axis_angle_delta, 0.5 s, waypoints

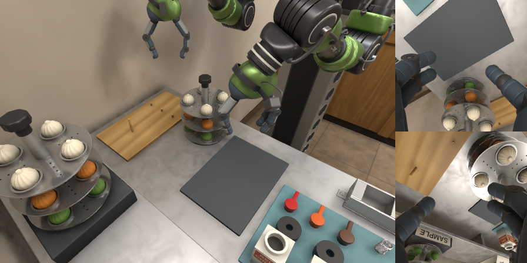R 537 -139 276, 10 15 -98, -80 61 1, 63, tips 0 -41 145, 12 39 146, -12 39 147. L 564 192 227, 0 0 -100, 87 -49 0, 59, tips 0 39 145, 12 -38 147, -12 -38 147. Base. Camera 876 417 575, -44 -57 -70, -77 64 -3

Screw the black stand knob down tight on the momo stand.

right position: 1.7 -3.7 0.1; rotation: 0.44 -0.49 0.75 2.9; gripper: 6.3; thumb: 0.0 0.0 0.0; index: 0.0 0.1 0.0; middle: 0.0 0.0 0.0
left position: 0.0 0.0 0.0; gripper: 5.9; thumb: 0.0 0.0 0.0; index: 0.0 0.0 0.0; middle: 0.0 0.0 0.0
base: 0.0 0.0 0.0
